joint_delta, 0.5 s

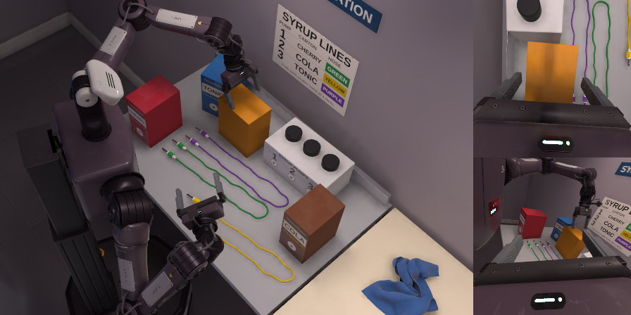R joints -17 33 63 144 -84 55 -142, 276 -189 335, 21 98 -7, 89 -16 42, 110. L joints 119 41 -108 90 -70 26 -107, 568 152 242, 16 -30 -94, -94 -34 -5, 110. Torso joints 697. Base. Camera 20 -1035 1704, 24 53 -81, 93 -38 2

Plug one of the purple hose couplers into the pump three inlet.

L471507495508525481496500 B500500500
